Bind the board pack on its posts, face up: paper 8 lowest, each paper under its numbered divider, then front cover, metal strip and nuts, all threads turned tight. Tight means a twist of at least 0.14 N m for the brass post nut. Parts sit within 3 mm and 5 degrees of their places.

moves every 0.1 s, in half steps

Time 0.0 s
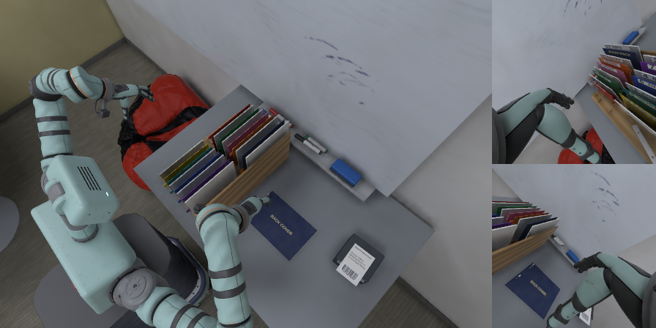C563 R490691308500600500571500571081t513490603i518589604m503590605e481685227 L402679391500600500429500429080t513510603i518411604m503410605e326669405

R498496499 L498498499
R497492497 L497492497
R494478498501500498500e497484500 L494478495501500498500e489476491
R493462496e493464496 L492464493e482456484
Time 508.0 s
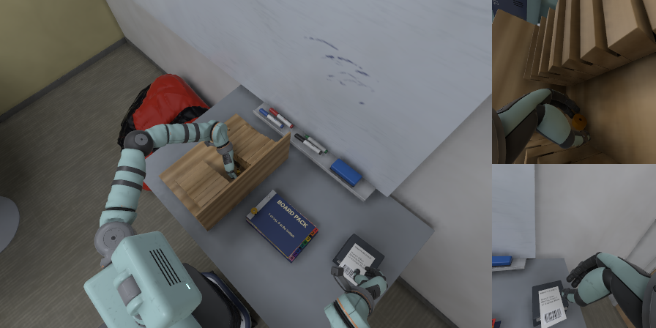C563 R563707274496586550600500508012t513527604i518552605m504552605e540690177 L471773379542591506492497600034t513484604i520437605m505437605e397698368

hold
Lt500497500i500502500m500503500
Lt500491500i500508500m500509500
Lt500494500m501506500
Lt500495499i499502500m500502499
Lt500499500i500501500m500502500
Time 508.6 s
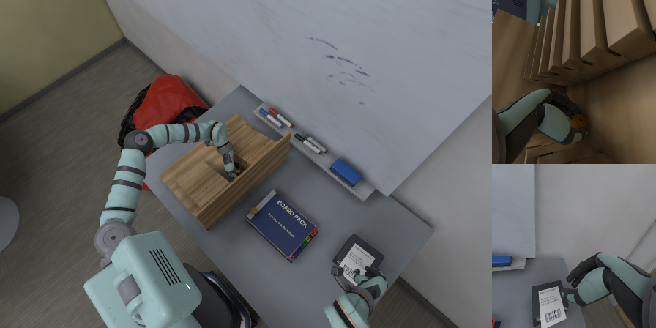C563 R563707274496586550600500508012t513527604i518552605m504552605e541690177 L471773379542591506492497600022t513478604i520443605m505444605e397698368

hold
Lt500495499i500504499m500504499
Lt500491498i499505499m500505498
Lt500495499i499503500m500502499
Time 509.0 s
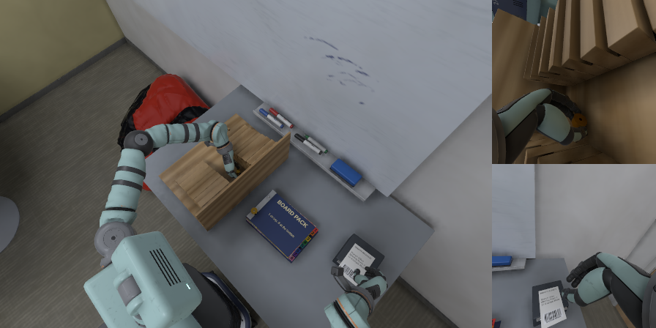C563 R563707274496586550600500509012t513527604i518552605m504552605e541690177 L471773379542591506492497600018t513476604i520443605m505447604e397698368

Li499504499
Lt501495499i499505499m500502500
Lt501493498m500503499
Lt501492498i500505499
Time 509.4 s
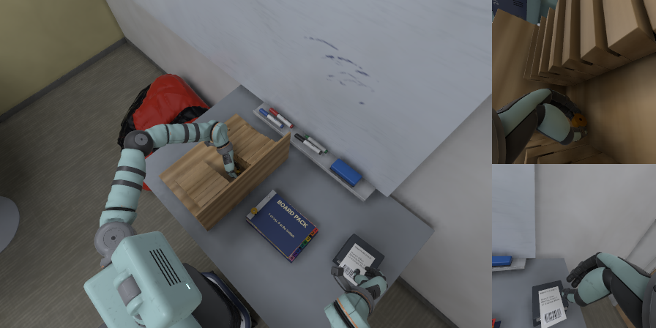C563 R563707274496586550600500508012t513527604i518552605m504552605e541690177 L471773379542591506492497600018t513476604i520444605m505447605e397698368

Lt501491498i500506499m500503499
hold
hold
hold
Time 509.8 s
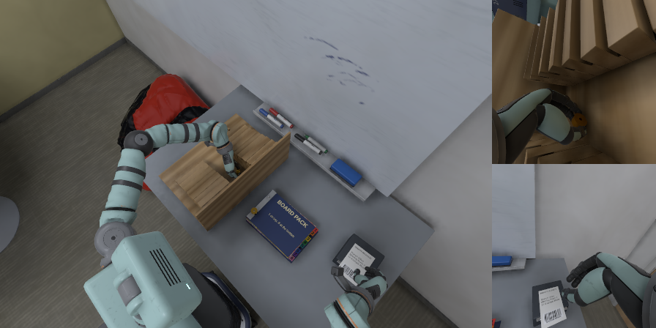C563 R563707274496586550600500508012t513527604i518552605m504552605e541690177 L471773379542591506492497600017t512476604i521444606m505448605e397698368

L497492497
L497484497
L495470496e500482497
L494456495
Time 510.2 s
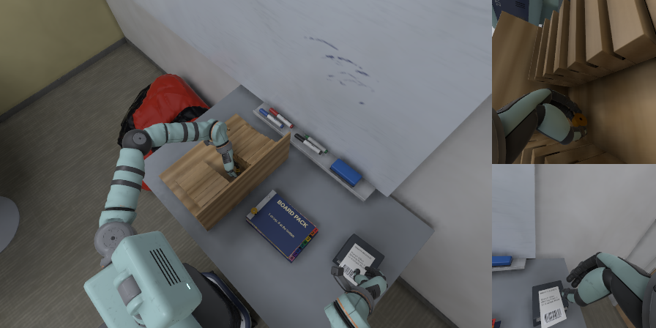C563 R563707274496586550600500508012t513527604i518552605m504552605e540689177 L470770379542591506492497600017t513475604i521444606m505448605e396695368

L494444495
L495438493
L495444496
L495458496t502492498i498507498
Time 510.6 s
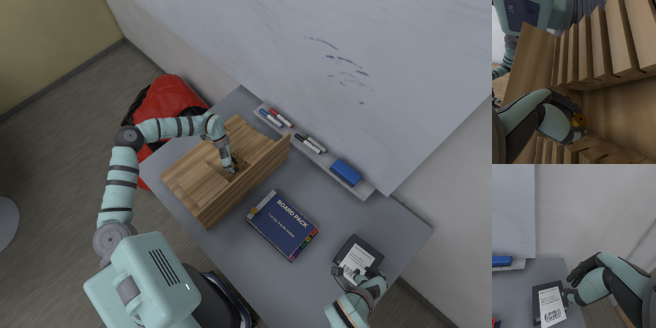C563 R563707274496586550600500509012t513527604i518552605m504552605e540689177 L469758378542591506492497600017t513475604i521444606m505448605e392689367

L497478497
L498492499
hold
hold
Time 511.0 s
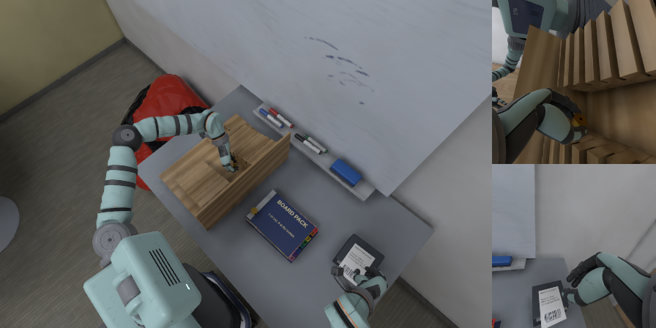C563 R563708274496586550600500508012t513527604i518552605m504552605e540689177 L469755378542591506492497600017t513476604i520444605m505448604e392688367

L497478497
L497456497
L497436497
L498422496502504501500
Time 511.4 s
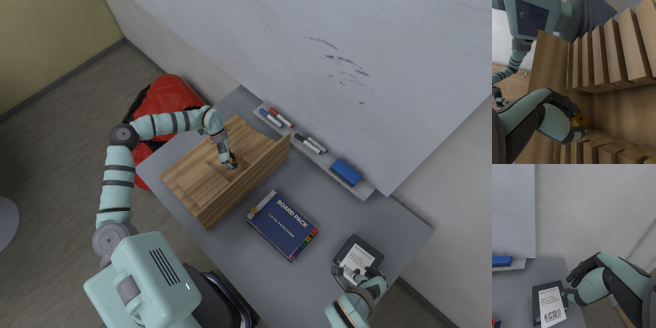C563 R563707274496586550600500509012t513527604i518552605m504552605e540689177 L469747378542591506492497600017t513476604i520444605m505448604e390684366

L497428497502518504500
L495442496502532507500
L495456496502546510500t501490497i499508498m500503499e562478490
L494464498505554512500t501489497m500504499
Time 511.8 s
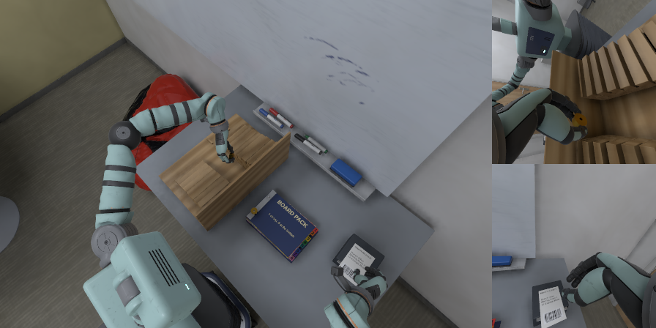C563 R563707274496586550600500508012t513527604i518552605m504552605e541689177 L468734377538593499515495599017t513476604i520444605m505448604e396679364

L494466495505556512500t501488496i499509497
L492466493505556512500
L494466495505556512500m500504498
L494468495507556514500
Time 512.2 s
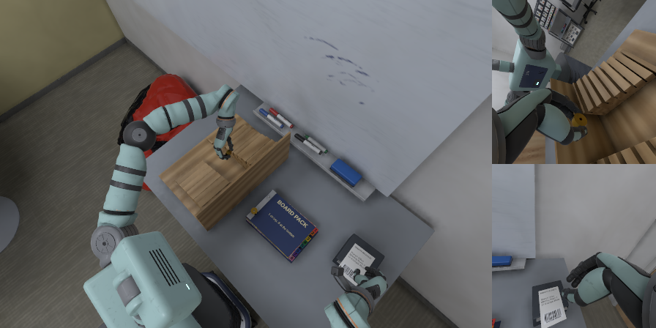C563 R563708274496586550600500508012t513527604i518552605m504552605e540689177 L467728376528595489550495586016t513475604i520444605m505448605e410674360

L495468493507558514500
L494468492505558512500
L494468492505558512500
L494468492507556514500
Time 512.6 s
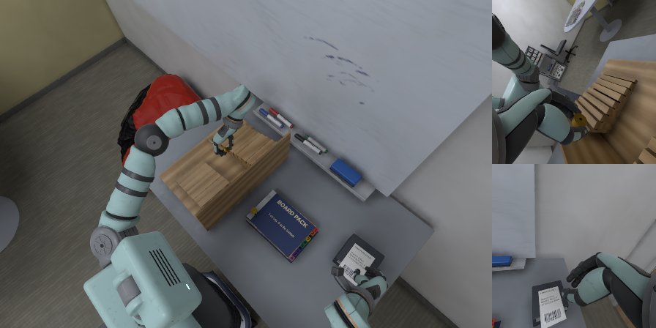C563 R563708274496586550600500508012t513527604i518552605m504552605e540689177 L466721375513598484582498557016t513476604i520444605m505449604e422667352

L502472483508556512500
L514478472512556508500
L533484457516556503500t501490497i499507498m500502499
L549488444517554499500t501491498
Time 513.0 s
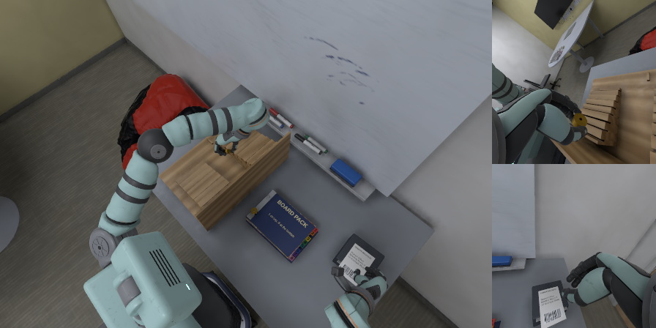C563 R563708274496586550600500508012t513527604i518552605m504552605e540689177 L468716371500599489599502517016t513476604i520444605m505449604e428660343

L557490438520554496500t501490497
L558492437521554494500t501488497i499508498m500504499
L558492437518554495500t502487497
L557490438518554495500
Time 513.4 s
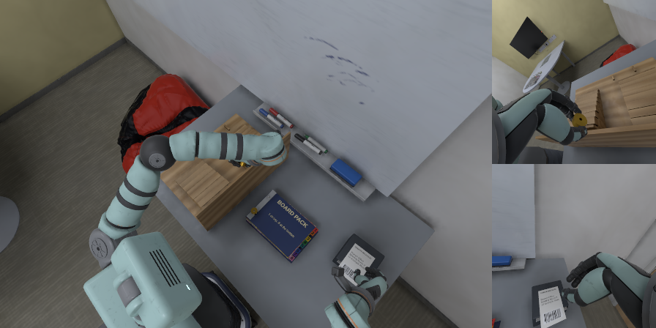C563 R563708274496586550600500508012t513527604i518552605m504552605e540689177 L483714356501600506595501470016t513475604i520444605m505448605e433655335

L557492438518552495500
L557492438519552493500
L556498440519552493500
L551510441521550492500
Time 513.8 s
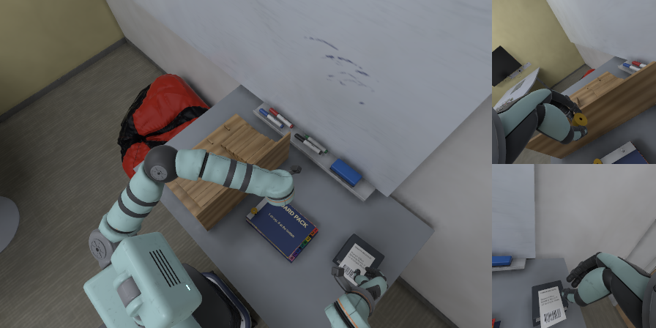C563 R563708274496586550600500508012t513527604i518552605m504552605e541689177 L497713343510598519576505435016t513475604i521444605m505448605e439653326

L543546450523542486500
L537582458524534479500
L529608464524528476500
L525620469522522474500
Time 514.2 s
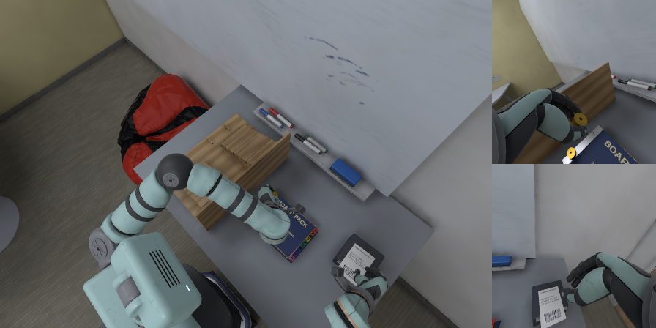C563 R563708274496586550600500508012t513527604i518552605m504552605e541689177 L507730333530590531556510417016t513475604i521444605m505448605e446660324

L517614478517516478500e550578501
L508600485512510484500e543578503
L501584493507504492500e531566501
L497566497e524552497
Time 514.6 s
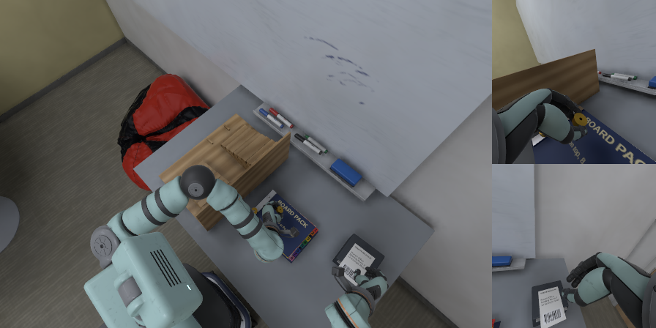C563 R563707274496586550600500508012t513527604i518552605m504552605e541689177 L510751329543583537550512414016t513475604i521444605m505448605e455675324

L494550500
L496530502t502490497m500503499
L497514500t501493498i499507498m500502499
L497506500t501494499i499505499
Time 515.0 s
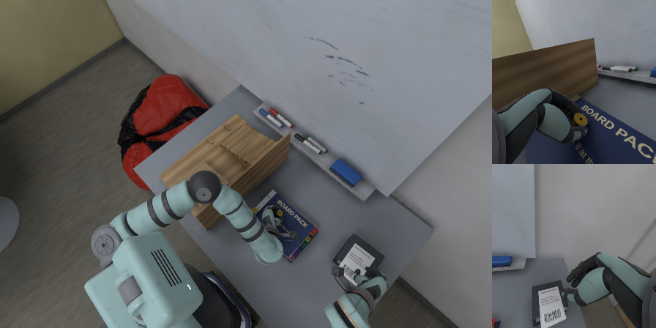C563 R563708274496586550600500509012t513527604i518552605m504552605e541690177 L510761329543582537550512414016t513475604i521444605m505448605e458681323

L497502500t500498500i500502500m500501500
Lt500499500i500499500m500499500
Lt500501500i500498500
Lt500501500i500498500m500498500
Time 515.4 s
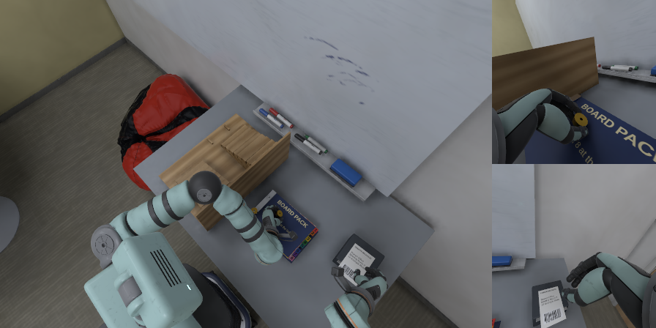C563 R563708274496586550600500508012t513527604i518552605m504552605e541690177 L510762329543582537550512414019t513477605i521443606m505447605e458681323

Lt500503500i500498500m500497500
Lt500506500i500495500m500492500
Lt500509500i499494500m500491500
Lt499509500i499497500
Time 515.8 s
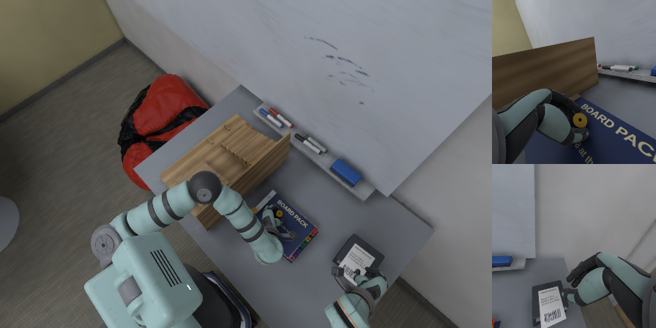C563 R563708274496586550600500509012t513527604i518552605m504552605e541690178 L510762329543582537550512414029t514481604i521438606m505440605e458681323

Lt499508499
hold
Lt499505500
Lt499503500
